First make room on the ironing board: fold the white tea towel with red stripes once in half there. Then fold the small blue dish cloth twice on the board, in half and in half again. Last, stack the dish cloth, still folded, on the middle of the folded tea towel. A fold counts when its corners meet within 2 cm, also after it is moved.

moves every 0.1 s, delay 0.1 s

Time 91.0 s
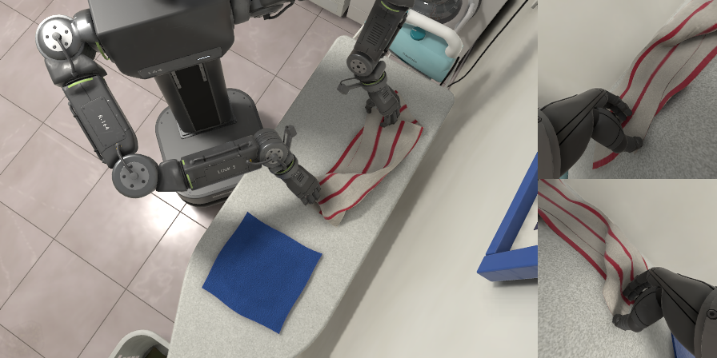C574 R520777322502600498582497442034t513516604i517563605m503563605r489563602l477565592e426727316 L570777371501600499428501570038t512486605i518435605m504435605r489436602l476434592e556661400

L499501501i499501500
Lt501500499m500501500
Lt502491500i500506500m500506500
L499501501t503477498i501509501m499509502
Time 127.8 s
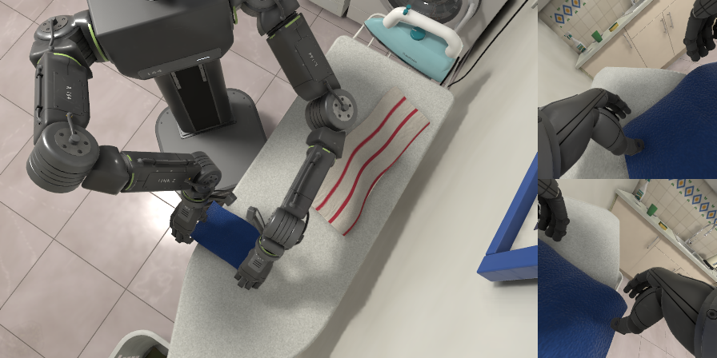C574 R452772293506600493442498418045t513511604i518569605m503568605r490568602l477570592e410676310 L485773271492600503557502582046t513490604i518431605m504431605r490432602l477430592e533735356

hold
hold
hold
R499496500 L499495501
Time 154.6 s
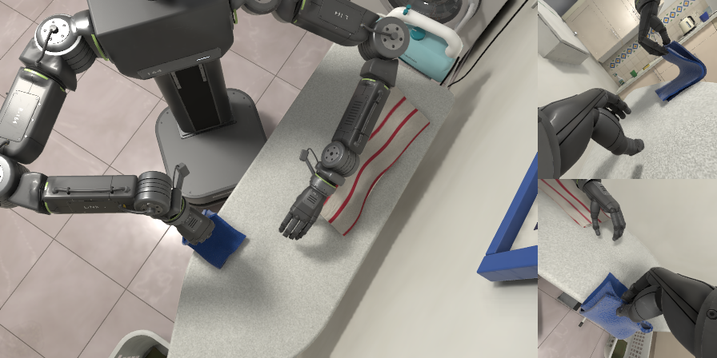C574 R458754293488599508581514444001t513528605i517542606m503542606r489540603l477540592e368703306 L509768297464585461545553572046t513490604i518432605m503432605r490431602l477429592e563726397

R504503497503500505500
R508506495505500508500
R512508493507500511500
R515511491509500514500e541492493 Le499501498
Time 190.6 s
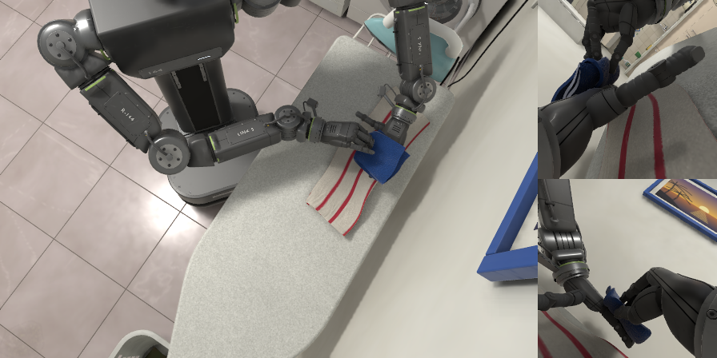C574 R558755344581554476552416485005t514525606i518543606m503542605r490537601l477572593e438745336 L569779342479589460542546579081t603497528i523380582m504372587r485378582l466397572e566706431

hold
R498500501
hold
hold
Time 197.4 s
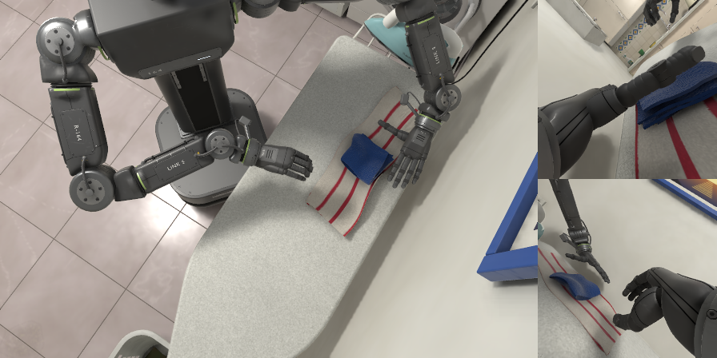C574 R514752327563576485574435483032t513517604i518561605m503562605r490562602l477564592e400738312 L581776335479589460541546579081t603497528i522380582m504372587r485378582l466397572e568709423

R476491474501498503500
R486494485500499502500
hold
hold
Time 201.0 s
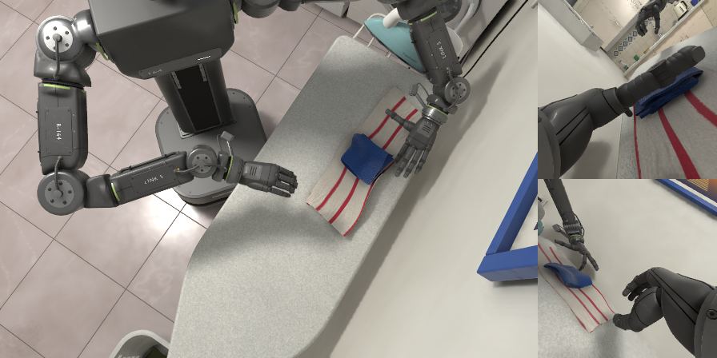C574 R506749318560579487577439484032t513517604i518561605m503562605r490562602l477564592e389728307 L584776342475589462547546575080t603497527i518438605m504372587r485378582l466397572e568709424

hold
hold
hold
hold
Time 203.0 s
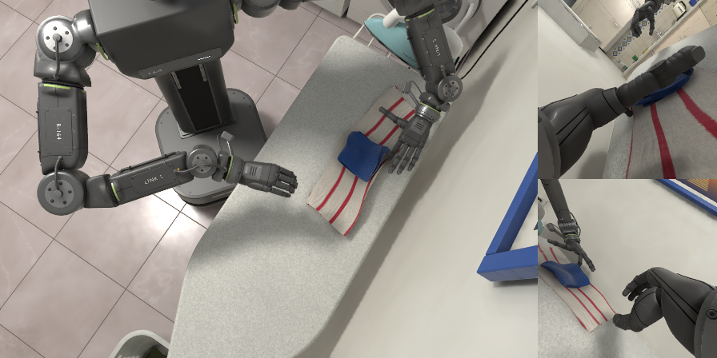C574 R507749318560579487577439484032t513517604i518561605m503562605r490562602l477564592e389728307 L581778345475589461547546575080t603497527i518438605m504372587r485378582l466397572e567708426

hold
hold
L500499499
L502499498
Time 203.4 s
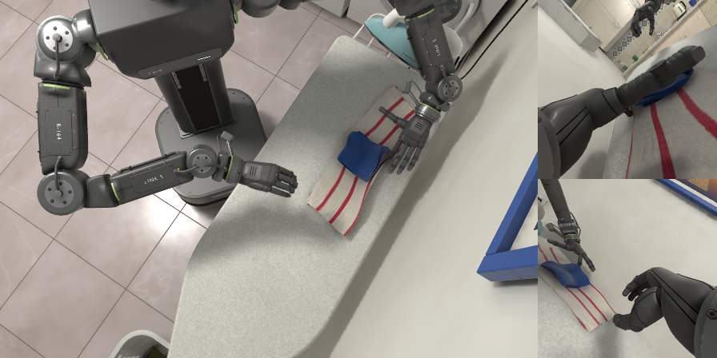C574 R507749318560579487577439484032t513517604i518561605m503562605r490562602l477564592e389728307 L581778345475589461547546575080t603497527i518438605m504372587r485378582l466397572e567708426

L503499497
L504499497
L504499497
L504498497
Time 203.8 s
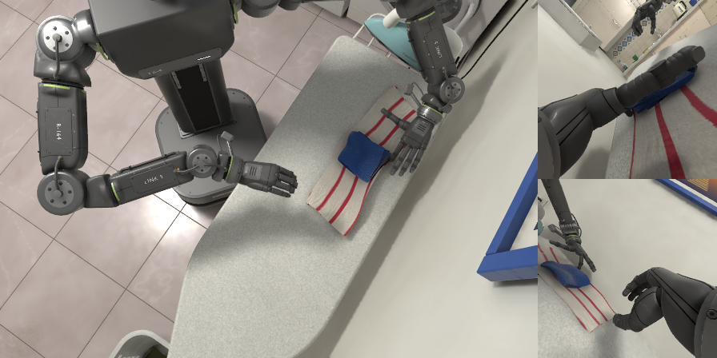C574 R506749318560579487577439484032t513517604i518561605m503562605r490562602l477564592e389728307 L582778343475589462547546575080t603497527i518438605m504372587r485378582l466397572e568709425

L503496497
L502494498
L501492499
L501491499
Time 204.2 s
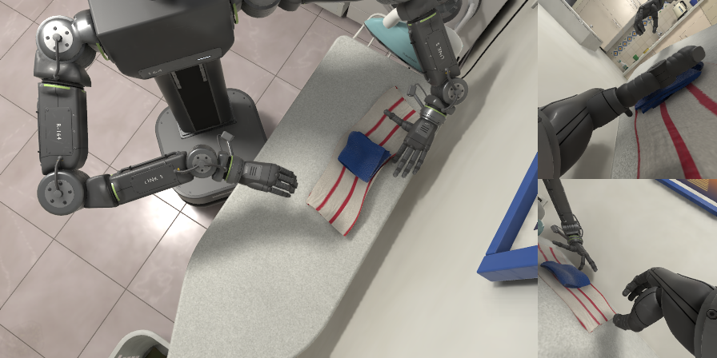C574 R507749318560579487577439484032t513517604i518561605m503562605r490562602l477564592e389728307 L583776342475589462547546575080t603497527i518438605m504372587r485378582l466397572e568709424

L500490500
L500491500
L499493500
hold
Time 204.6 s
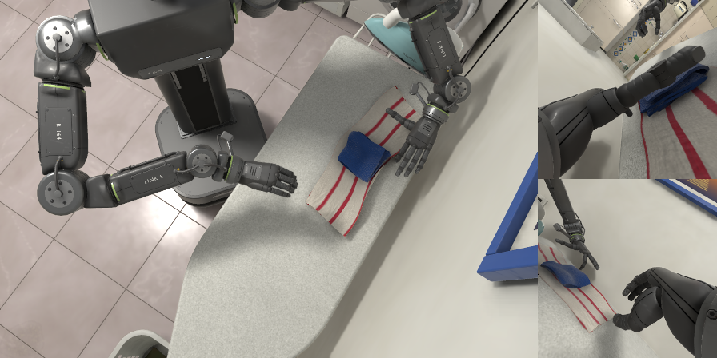C574 R506749318560579487577439484032t513517604i518561605m503562605r490562602l477564592e389728307 L584774342475589462547546575080t603497527i518438605m504372587r485378582l466397572e568708425

hold
hold
L498500503
L497500506
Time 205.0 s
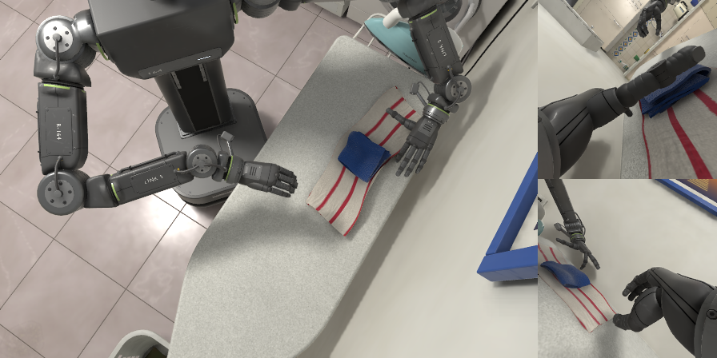C574 R507749318560579487577439484032t513517604i518561605m503562605r490562602l477564592e389728307 L584773342475589462547546575080t603497527i518438605m504372587r485378582l466397572e568708425

L497501508
L497501508
L497501508
L496501507
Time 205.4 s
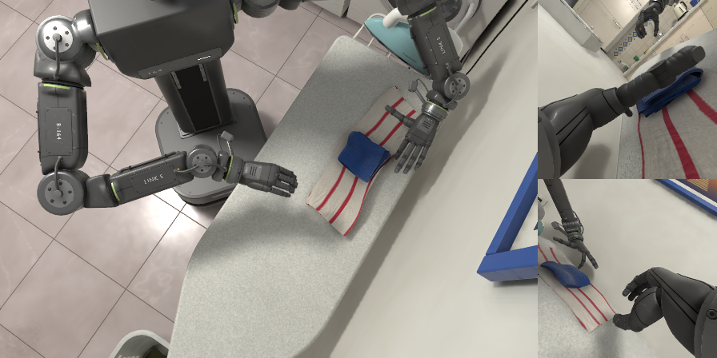C574 R506749318560579487577439484032t513517604i518561605m503562605r490562602l477564592e389728307 L583774344476589461547546575080t603497527i518438605m504372587r485378582l466397572e567708426

hold
L498500503
hold
hold
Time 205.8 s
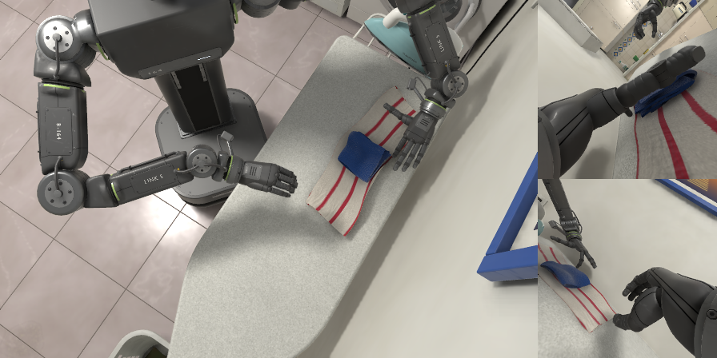C574 R506749318560579487577439484032t513517604i518561605m503562605r490562602l477564592e389728307 L583774346475589461547546575080t603497527i518438605m504372587r485378582l466397572e567708427

hold
L498500500
L498501500
L497502501
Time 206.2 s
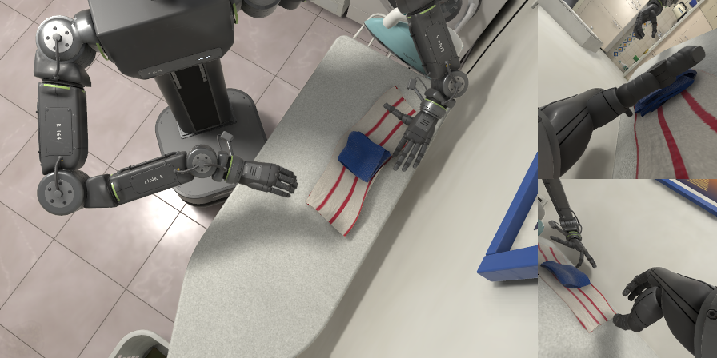C574 R506749318560579487577439484032t513517604i518561605m503562605r490562602l477564592e389728307 L583775346475589461547546575080t603497527i518438605m504372587r485378582l466397572e567708427

L496501502
L495500503
L495499503
L494499503
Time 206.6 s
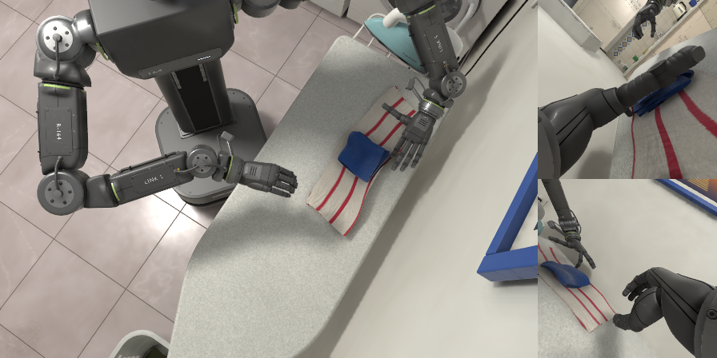C574 R506749318560579487577439484032t513517604i518561605m503562605r490562602l477564592e389728307 L582775346476589461547546576080t603497527i518438605m504372587r485378582l466397572e567707428

L494500503
L495500503
L495500504
L495500504
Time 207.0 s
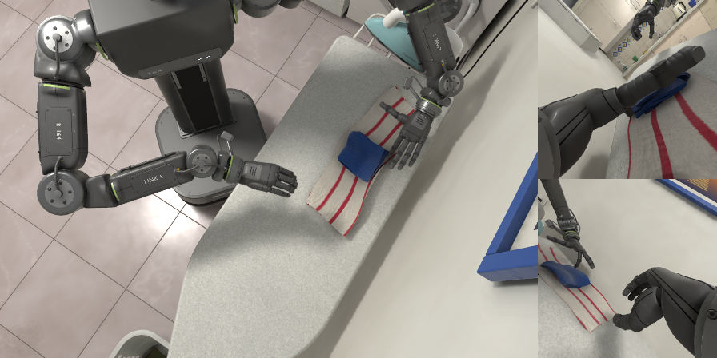C574 R506749318560579487577439484032t513517604i518561605m503562605r490562602l477564592e389728307 L580776347476589461547546575080t603497527i518438605m504372587r485378582l466397572e567707429

L495500504
hold
hold
L498499501
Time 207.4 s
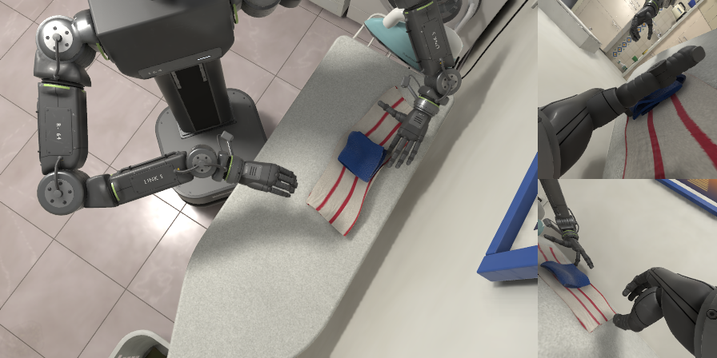C574 R506749318560579487577439484032t513517604i518561605m503562605r490562602l477564592e389728307 L580776348476589461547546575080t603497527i518438605m504372587r485378582l466397572e567707430

hold
hold
L501497500
L503494501
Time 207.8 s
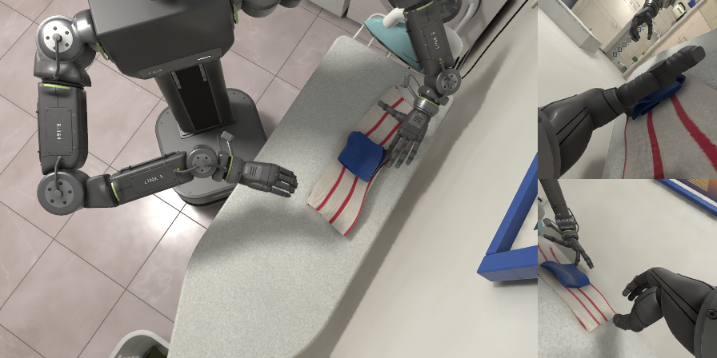C574 R506749318560579487577439484032t513517604i518561605m503562605r490562602l477564592e389728307 L580776348475589462547546575080t603497527i518438605m504372587r485378582l466397572e567707430

L505491503
L505488507
L503487512
L498488517
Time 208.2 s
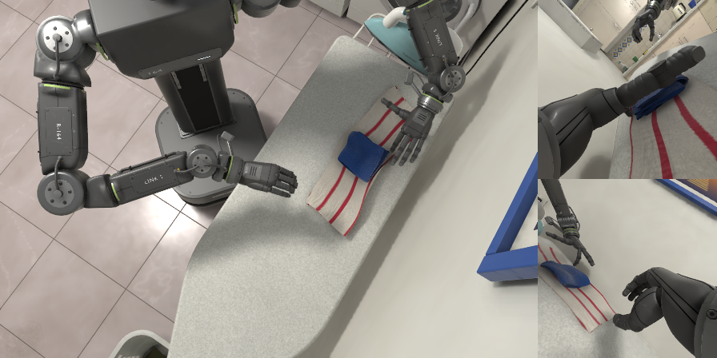C574 R507749318560579487577439484032t513517604i518561605m503562605r490562602l477564592e389728307 L582772350475589462547546575080t603497527i518438605m504372587r485378582l466397572e566706432

L492493522
L485497524
Re500500500 L480501523e491494522
L476503520
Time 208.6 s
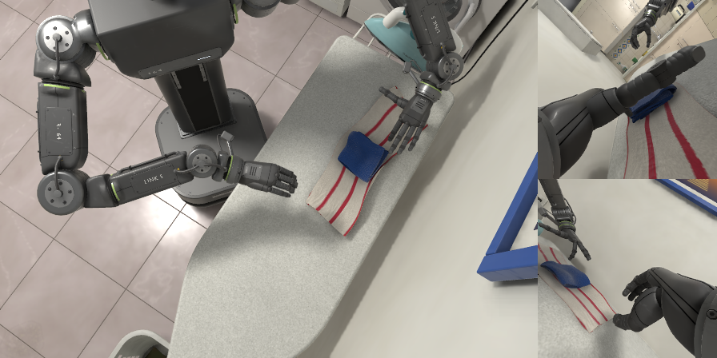C574 R506749318560579487577439484032t513517604i518561605m503562605r490562602l477564592e389728307 L578771358476589462547545576080t603497527i518438605m504372587r485378582l466397572e564702439

L474504517500500500500
L474505516
L475506515
L476507514
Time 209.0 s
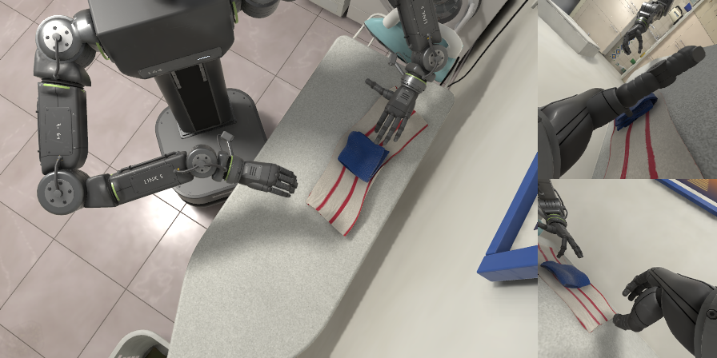C574 R506749318560579487577439484032t513517604i518561605m503562605r490562602l477564592e389728307 L570773364476589461547545576080t603497527i518438605m504372587r485378582l466397572e561701446

L481508510
L486508506
L491506503
hold
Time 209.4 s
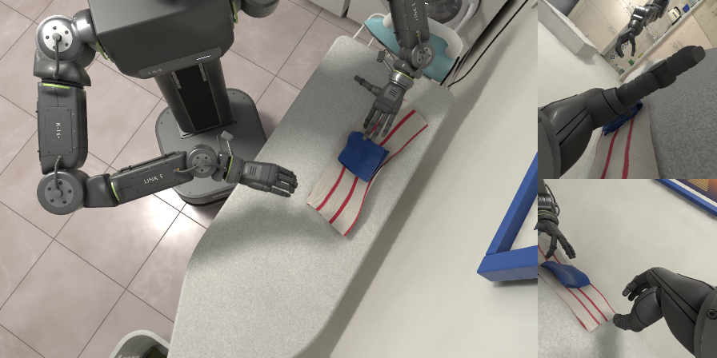C574 R506749318560579487577439484032t513517604i518561605m503562605r490562602l477564592e389728307 L565776366476589461547545576080t603497527i518438605m504372587r485378582l466397572e560700448

hold
hold
L500501499
L500502498
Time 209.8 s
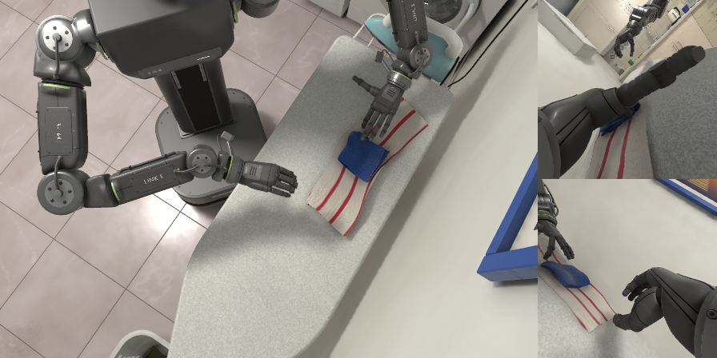C574 R506749318560579487577439484032t513517604i518561605m503562605r490562602l477564592e389728307 L564776366476589462547545576080t603497527i518438605m504372587r485378582l466397572e560700448

L500504498
L500504498
L499502498
L497501498
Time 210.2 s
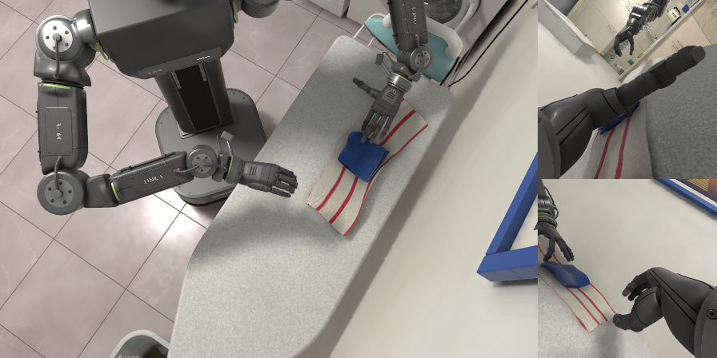C574 R507749318560579487577439484032t513517604i518561605m503562605r490562602l477564592e389728307 L565778366476589462547545576080t603497527i518438605m504372587r485378582l466397572e561701447

L496499499
L495499499
L495499500
L495499501
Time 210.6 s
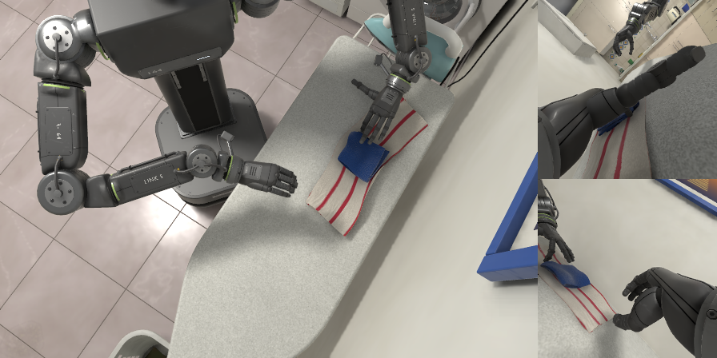C574 R506749318560579487577439484032t513517604i518561605m503562605r490562602l477564592e389728307 L563778365476589462547545576080t603497527i518438605m504372587r485378582l466397572e561701446

L495499502
L495499502
L495499501
L495499501
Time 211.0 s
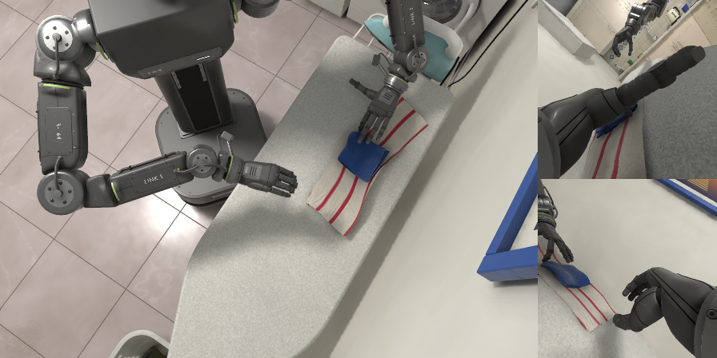C574 R506749318560579487577439484032t513517604i518561605m503562605r490562602l477564592e389728307 L562778365476589462547545576080t603497527i518438605m504372587r485378582l466397572e561700447

L494499501
L494499502
L494499502
L495499502
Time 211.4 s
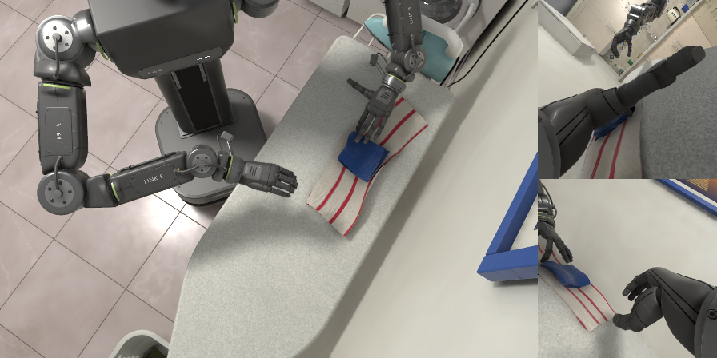C574 R506749318560579487577439484032t513517604i518561605m503562605r490562602l477564592e389728307 L561778366476589462547545576080t603497527i518438605m504372587r485378582l466397572e560700448

hold
hold
hold
L500497503
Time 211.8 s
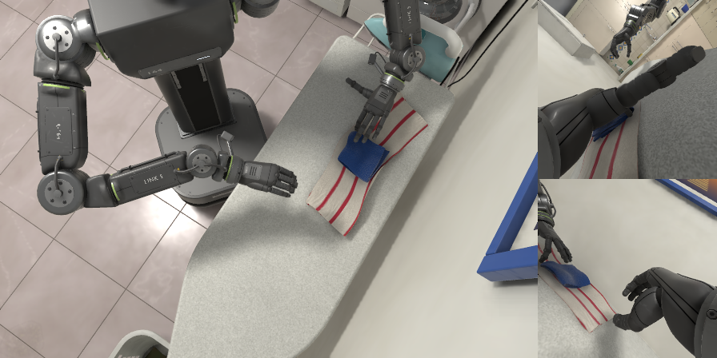C574 R506749318560579487577439484032t513517604i518561605m503562605r490562602l477564592e389728307 L560778366476589462547545576080t603497527i518438605m504372587r485378582l466397572e560700448

L501495506
L502490508
L501484508
L499476508e490492515
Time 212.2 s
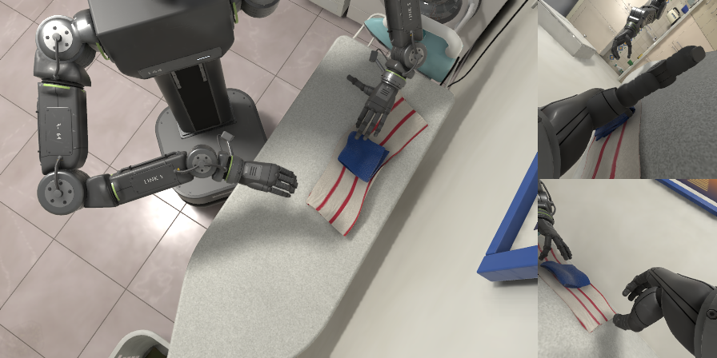C574 R507749318560579487577439484032t513517604i518561605m503562605r490562602l477564592e389728307 L561776368476589462547545576080t603497527i518438605m504372587r485378582l466397572e559699449

L497470507e488490517
L493465506e486489519
L489462506e485485518
L482460506e482482520
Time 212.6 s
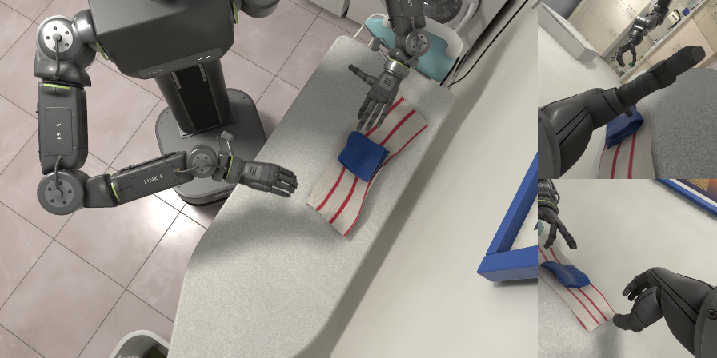C574 R506749318560579487577439484032t513517604i518561605m503562605r490562602l477564592e389728307 L559764370476589462547545576080t603497527i518438605m504372587r485378582l466397572e554694457

L476459506
L473459505
L473461504
L477468504
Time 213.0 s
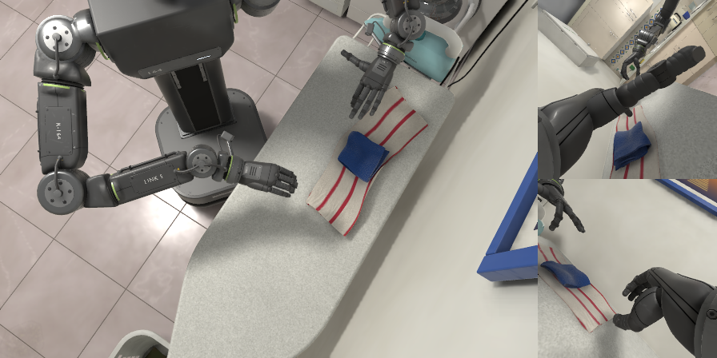C574 R506749318560579487577439484032t513517604i518561605m503562605r490562602l477564592e389728307 L552752372476589462547545576080t603497527i518438605m504372587r485378582l466397572e549689462

L482475503
L489486502
L495493501
hold
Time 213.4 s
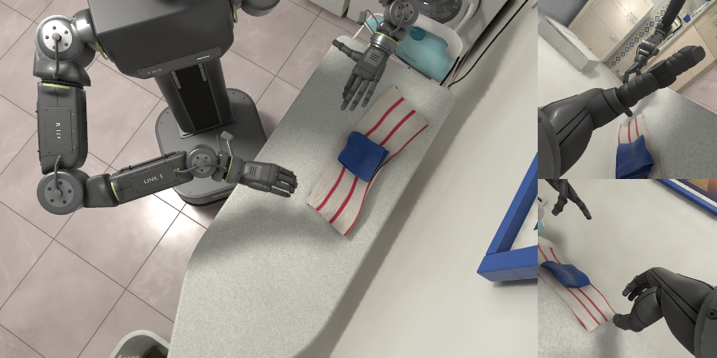C574 R506749318560579487577439484032t513517604i518561605m503562605r490562602l477564592e389728307 L547744373476589462547545576080t603497527i518438605m504372587r485378582l466397572e543683466

hold
hold
R491496498500502500500t500497500i500504500m500503500r500503500l500503500 L497497500t500486507i501481499m500499499
R484492495500503501500t500491500i500509500m500509500r500509500l500508500 L496494500t492457521i504448483
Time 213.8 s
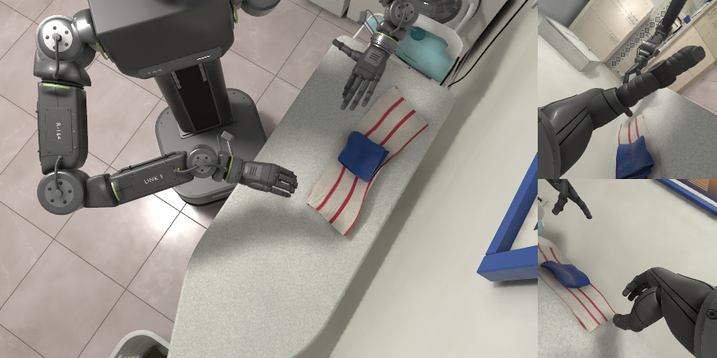C574 R506749318560579487577439483033t513516604i518562605m503562605r490563602l477565592e389728307 L547744373476589462547545576080t603495529i518433606m504371586r485378582l466397572e543683466

R476487492501505502500t500486500i500514500m500514500r500513500l500513499 L494492499t472435529i504450479m500499499
R472484491501506502500t500483500i500516500m500516500r500516500l500514497 L493490499t447432525m500499498
R469483491501506502500t500483500i500516500m500517500r500514500l500513495e473482497 L493490498t451455515i501489490
R469483490500506502500t500486499m500514500r500512500l500509496e473482498 L494490498t467479506i500494494
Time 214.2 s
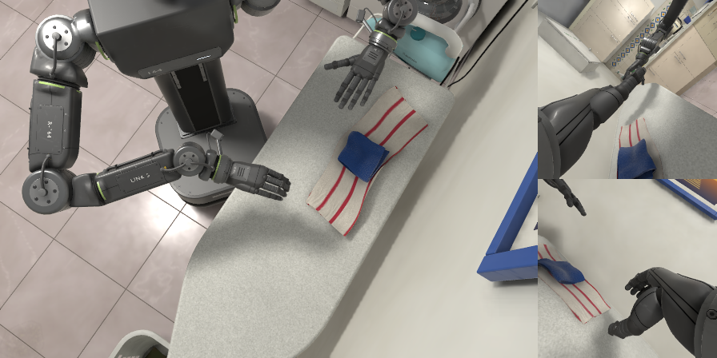C574 R498745315558580484577440478066t512500605i518579606m503579606r490579602l476580590e383725307 L545741372476589462547545576035t570425559i522384586m504371586r485378582l466397572e543682467

R469483490500506502500i500507499l500506496e473483500 L494490498m500499498
R470483490500506502500r500505500e474483501 L494490499t494498500m500499498
R472485491500506502500e476484502 L494490499m500499498
R476487493500505501500e479485502 L494492499
